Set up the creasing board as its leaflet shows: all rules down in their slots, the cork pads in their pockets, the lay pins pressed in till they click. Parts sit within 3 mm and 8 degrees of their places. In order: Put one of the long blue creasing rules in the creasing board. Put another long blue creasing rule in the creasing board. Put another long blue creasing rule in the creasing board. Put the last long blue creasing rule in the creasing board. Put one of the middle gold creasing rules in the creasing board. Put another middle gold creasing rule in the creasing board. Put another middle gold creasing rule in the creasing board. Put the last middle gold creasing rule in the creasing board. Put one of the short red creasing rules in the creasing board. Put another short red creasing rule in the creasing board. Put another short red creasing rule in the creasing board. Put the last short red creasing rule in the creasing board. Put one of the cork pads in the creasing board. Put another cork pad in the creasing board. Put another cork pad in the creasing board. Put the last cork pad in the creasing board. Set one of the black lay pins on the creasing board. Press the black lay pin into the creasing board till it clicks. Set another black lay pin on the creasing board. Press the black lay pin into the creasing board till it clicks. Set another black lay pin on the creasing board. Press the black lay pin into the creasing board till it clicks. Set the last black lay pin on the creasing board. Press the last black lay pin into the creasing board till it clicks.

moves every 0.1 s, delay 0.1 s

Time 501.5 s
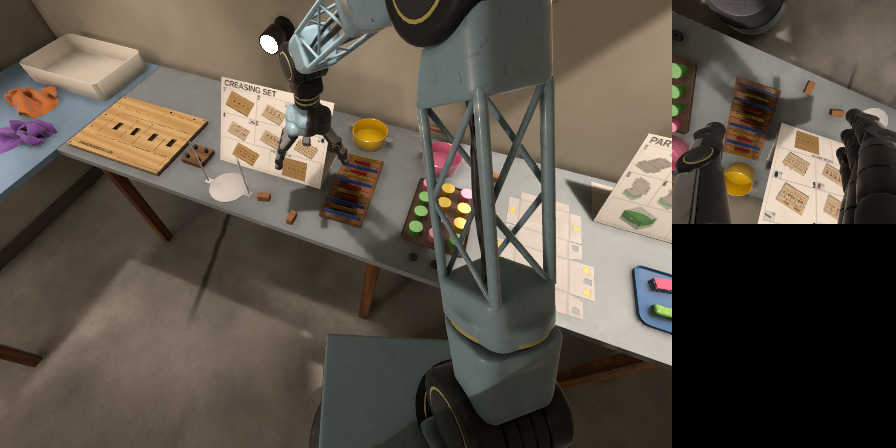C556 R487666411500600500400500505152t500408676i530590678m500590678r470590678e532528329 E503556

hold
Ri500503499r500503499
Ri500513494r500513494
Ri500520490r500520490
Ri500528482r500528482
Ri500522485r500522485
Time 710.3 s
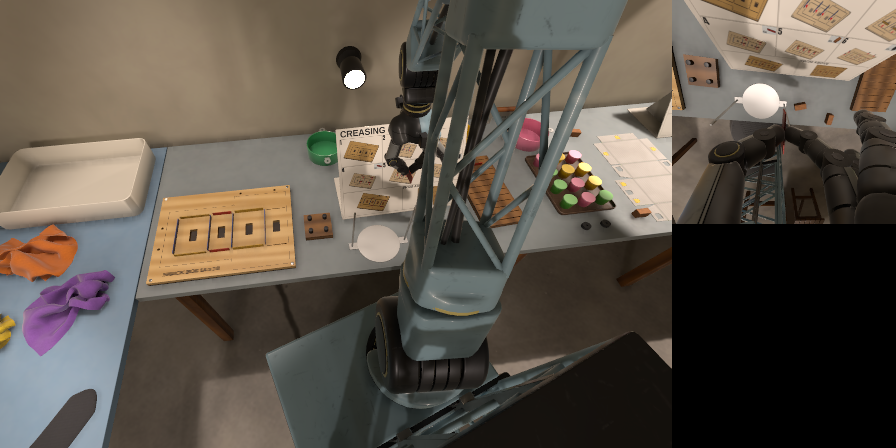C556 R548659394509600497597492524000t500490675i530599675m500509677r470599675e536508315 E475556

R453500493499481500500
R451500494499481501500
R450500493500481500500
R451501493500481500500
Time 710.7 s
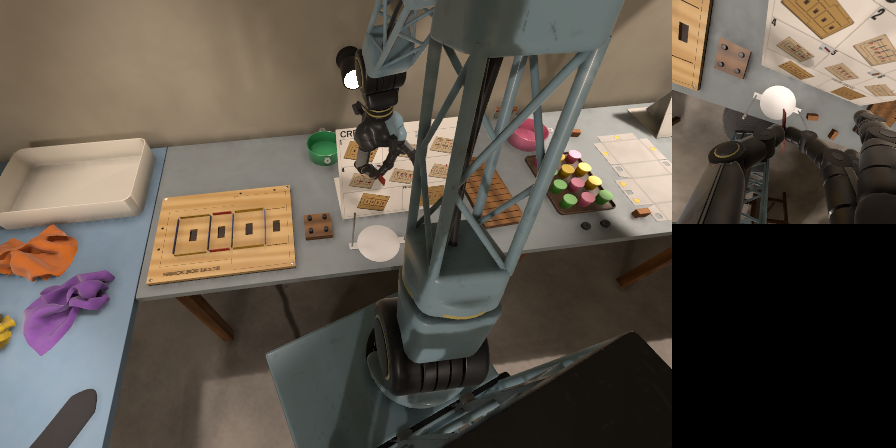C556 R529659392510600499586492550000t500490675i530599675m500509677r470599675e533507313 E475556

R451502493499481500500
R451503493499481500500
R450506493499481500500
R450508492500481500500
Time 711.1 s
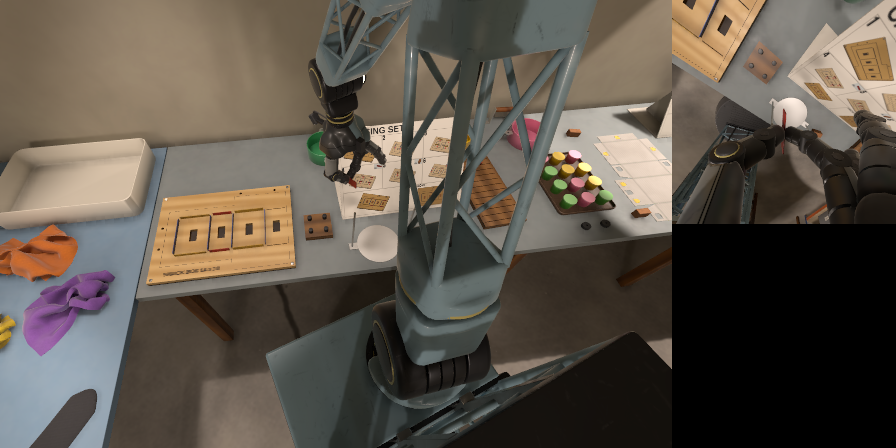C556 R508660388511599501569492571000t500490675i530599675m500509677r470599675e528507312 E475556

R449511492500481500500
R449513491500480500500
R451518491500480500500
R453524491500481500500
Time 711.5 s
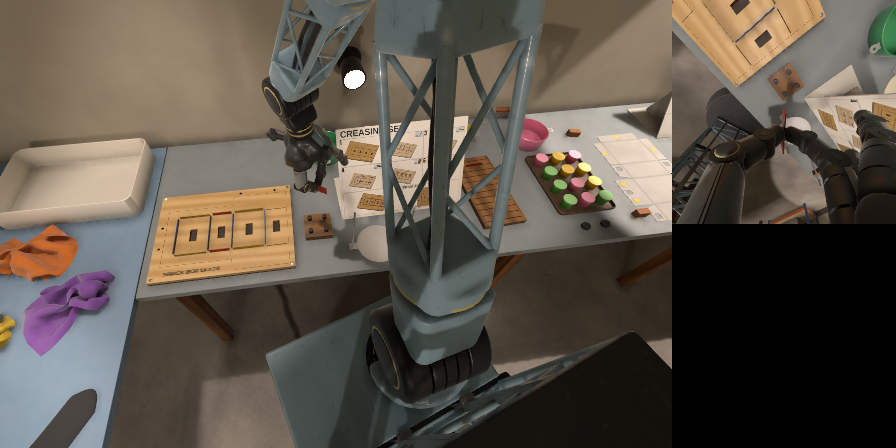C556 R488665385512599504547491588000t500490675i530599675m500509677r470599675e521509316 E475556

R456532491500481500500
R460538492500481500500
R467544492500481500500
R474549492500482500500e470524532
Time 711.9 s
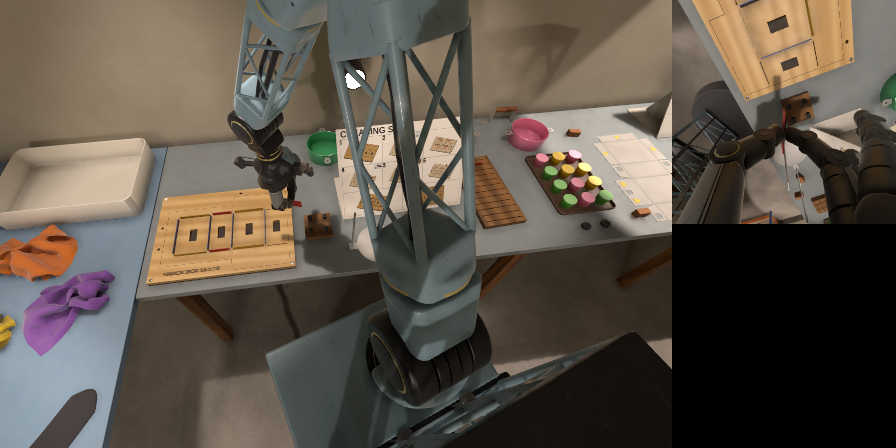C556 R470679382511599506521491597000t500490675i530599675m500509677r470599675e510515326 E475556

R478552492501483501500
R480552493501483501500
R481550493501484500500
R484546494501487500500
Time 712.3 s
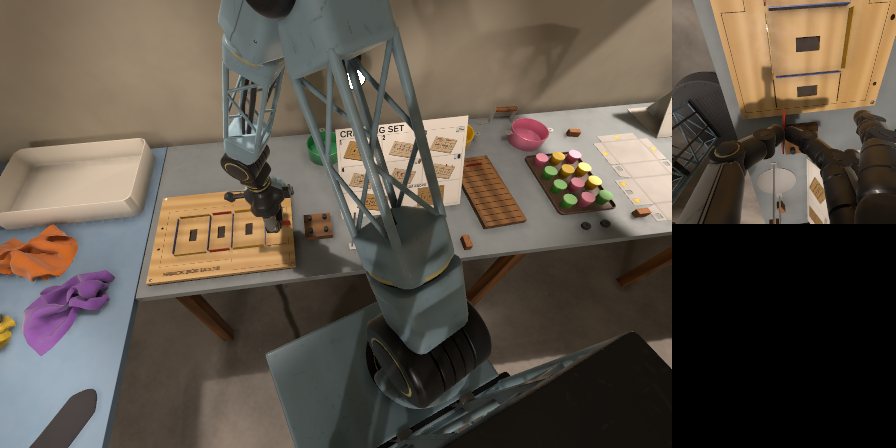C556 R461700378510599509496491600000t500490675i530599675m500509677r470599675e496526338 E475556

R488537496501492501500
R494526498500496501500
R498516499
R500510500
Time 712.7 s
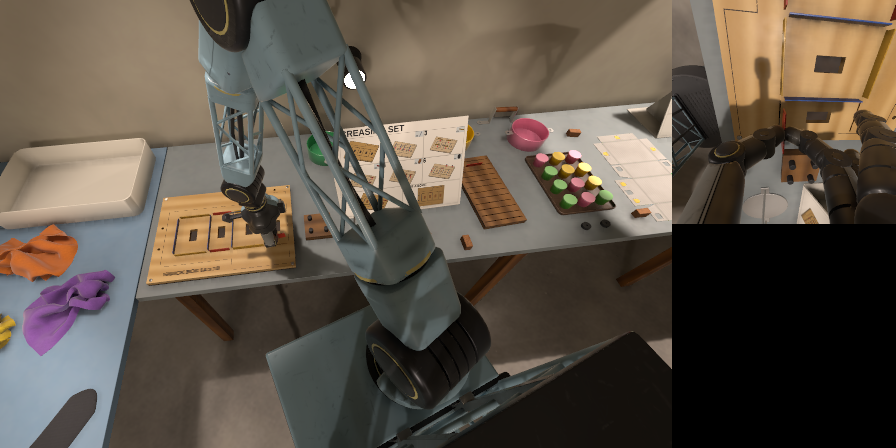C556 R456714377509599510485491599000t500490675i530599675m500509677r470599675e482536343 E475556

R499506500501500500500
R499503500
hold
R502501501
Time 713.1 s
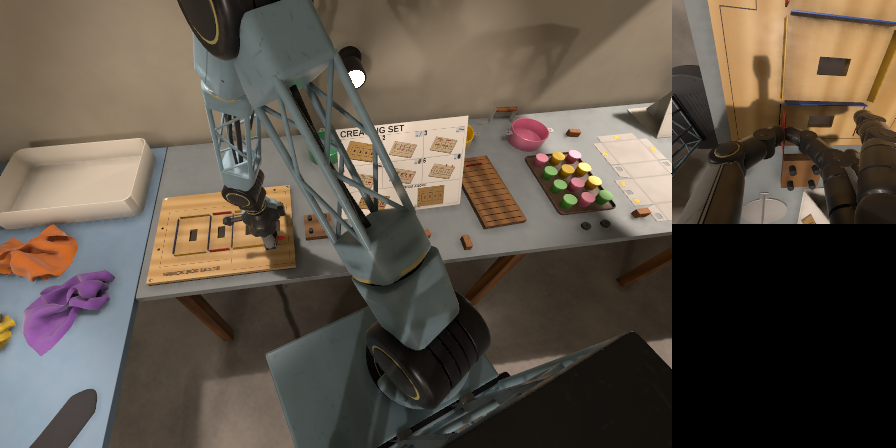C556 R456716377509599511485491598000t500490675i530599675m500509677r470599675e479538344 E475556

hold
hold
hold
R501504498501500501500
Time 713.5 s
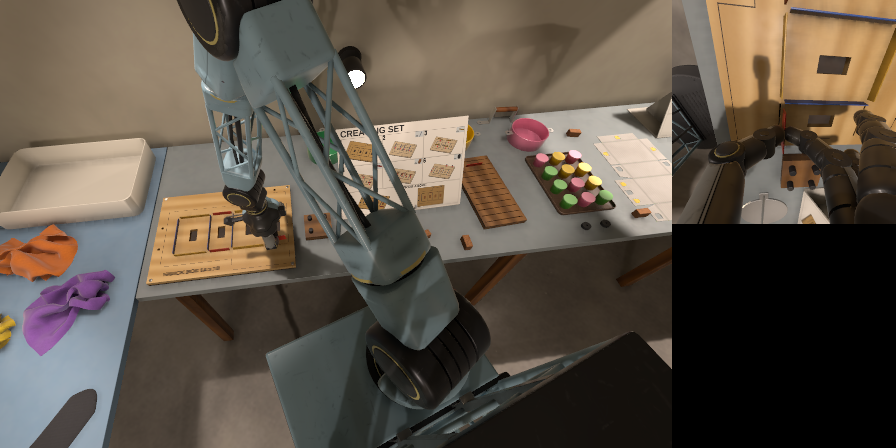C556 R456717377509599511485491598000t500490675i530599675m500509677r470599675e479539344 E475556

R502508496502500501500
R501509495
R500506498
R500504500
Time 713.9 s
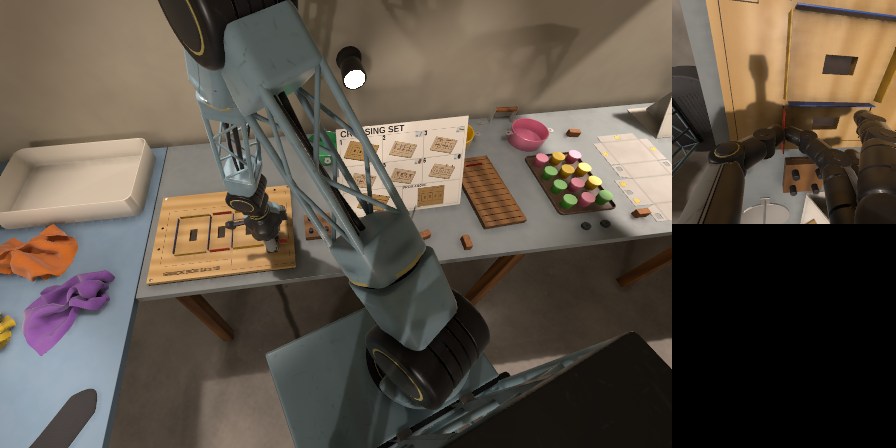C556 R457719376508599512485489598000t500490675i530599675m500509677r470599675e475540342 E475556

R500504501
R499504500
R498504499
R500504499500499502500
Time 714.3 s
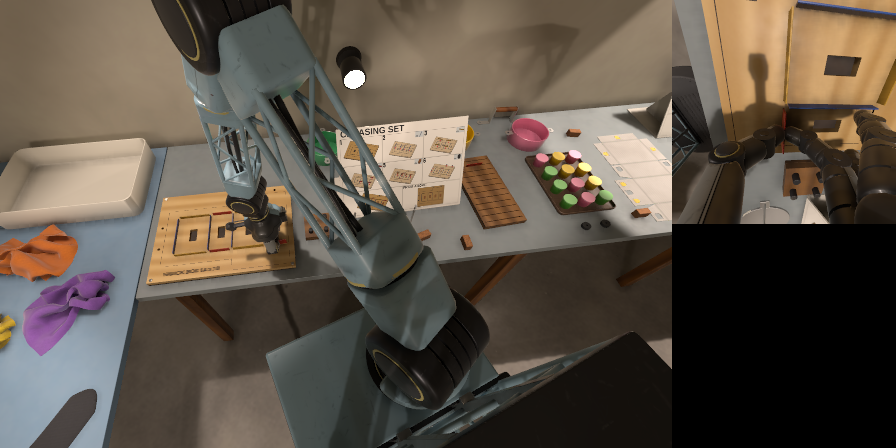C556 R456721376508599513485489598000t500490675i530599675m500509677r470599675e473541342 E475556

R501504499499499505500
R502502500
hold
hold
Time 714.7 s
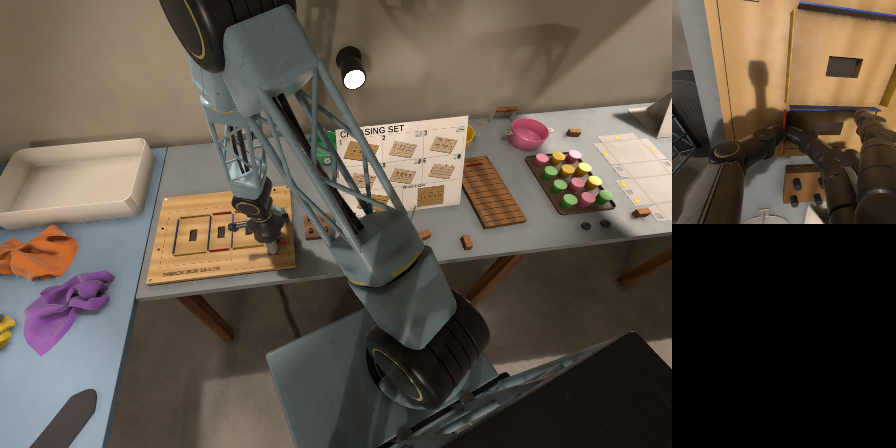C556 R456722376503599512485489598000t500490675i530599675m500509677r470599675e474542343 E475556

hold
hold
R501500500
Rt500505498m500492497
Rt500499500m500499500
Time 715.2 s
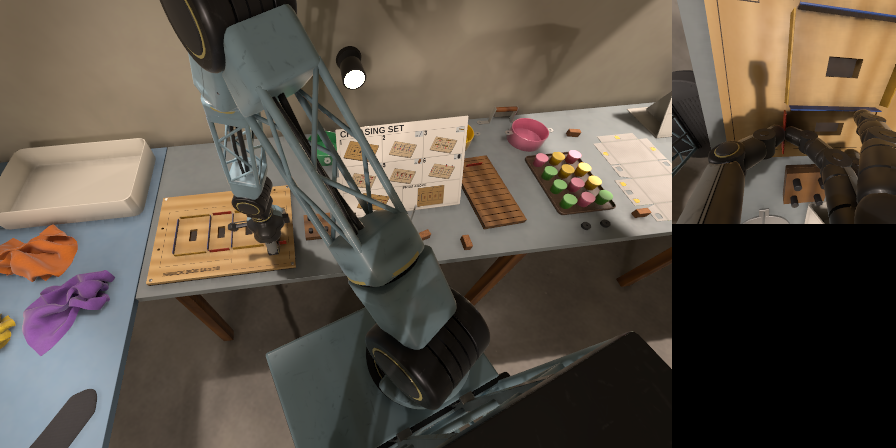C556 R456722376503599512485489598000t500490675i530599675m500509677r470599675e474542344 E475556

Rm500501500
Rt500499500
Rt500499500m500500499
Rt500498500m500500499
